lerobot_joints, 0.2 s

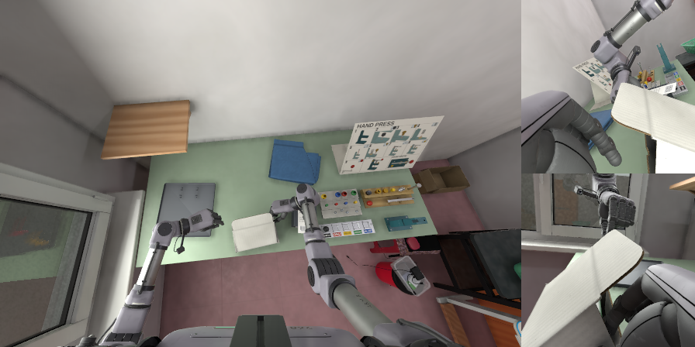R joints 8 -4 67 52 -97 -73, 307 -61 104, -51 31 -80, 20 95 24, 0, tips 14 39 122, 21 51 124, 5 45 63, -12 43 56, -28 40 50. L joints -22 23 107 82 -64 -70, 288 188 169, 2 -44 -90, -47 79 -40, 4, tips 14 -33 124, 22 -59 126, 5 -44 71, -11 -41 63, -27 -39 57. Torso joints 658. Base. Head 0 69. Camera 216 0 986, 36 0 -93, 0 -100 0
{"right_j1.pos": 8.0, "right_j2.pos": -4.3, "right_j3.pos": 67.3, "right_j4.pos": 52.1, "right_j5.pos": -97.3, "right_j6.pos": -72.5, "right_grip.pos": 0, "right_thumb_x.pos": 14.4, "right_thumb_y.pos": 38.9, "right_thumb_z.pos": 122.5, "right_index_x.pos": 20.8, "right_index_y.pos": 51.3, "right_index_z.pos": 123.8, "right_middle_x.pos": 5.0, "right_middle_y.pos": 44.8, "right_middle_z.pos": 62.7, "right_ring_x.pos": -11.8, "right_ring_y.pos": 43.0, "right_ring_z.pos": 56.1, "right_little_x.pos": -27.8, "right_little_y.pos": 40.4, "right_little_z.pos": 50.3, "left_j1.pos": -22.2, "left_j2.pos": 22.8, "left_j3.pos": 107.1, "left_j4.pos": 82.5, "left_j5.pos": -64.1, "left_j6.pos": -70.1, "left_grip.pos": 4, "left_thumb_x.pos": 14.4, "left_thumb_y.pos": -33.1, "left_thumb_z.pos": 124.1, "left_index_x.pos": 21.5, "left_index_y.pos": -59.3, "left_index_z.pos": 125.5, "left_middle_x.pos": 5.0, "left_middle_y.pos": -44.0, "left_middle_z.pos": 71.4, "left_ring_x.pos": -11.5, "left_ring_y.pos": -41.3, "left_ring_z.pos": 63.2, "left_little_x.pos": -27.3, "left_little_y.pos": -38.6, "left_little_z.pos": 57.1, "t1.pos": 658.4, "forward.pos": 0.0, "left.pos": 0.0, "turn_left.pos": 0.0, "pan.pos": -0.1, "tilt.pos": 68.8}

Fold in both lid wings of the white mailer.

{"right_j1.pos": 7.7, "right_j2.pos": -4.1, "right_j3.pos": 67.7, "right_j4.pos": 52.2, "right_j5.pos": -97.3, "right_j6.pos": -72.7, "right_grip.pos": 0, "right_thumb_x.pos": 17.5, "right_thumb_y.pos": 48.6, "right_thumb_z.pos": 118.8, "right_index_x.pos": 19.9, "right_index_y.pos": 41.7, "right_index_z.pos": 119.9, "right_middle_x.pos": 5.0, "right_middle_y.pos": 44.8, "right_middle_z.pos": 62.6, "right_ring_x.pos": -11.7, "right_ring_y.pos": 43.1, "right_ring_z.pos": 56.1, "right_little_x.pos": -27.6, "right_little_y.pos": 40.5, "right_little_z.pos": 50.3, "left_j1.pos": -25.7, "left_j2.pos": 21.8, "left_j3.pos": 117.7, "left_j4.pos": 79.4, "left_j5.pos": -65.0, "left_j6.pos": -69.8, "left_grip.pos": 5, "left_thumb_x.pos": 15.3, "left_thumb_y.pos": -32.4, "left_thumb_z.pos": 123.8, "left_index_x.pos": 21.4, "left_index_y.pos": -60.1, "left_index_z.pos": 125.3, "left_middle_x.pos": 5.0, "left_middle_y.pos": -43.3, "left_middle_z.pos": 74.4, "left_ring_x.pos": -11.5, "left_ring_y.pos": -39.7, "left_ring_z.pos": 65.6, "left_little_x.pos": -27.4, "left_little_y.pos": -38.0, "left_little_z.pos": 59.4, "t1.pos": 658.1, "forward.pos": 0.0, "left.pos": 0.0, "turn_left.pos": 0.0, "pan.pos": -0.1, "tilt.pos": 68.8}
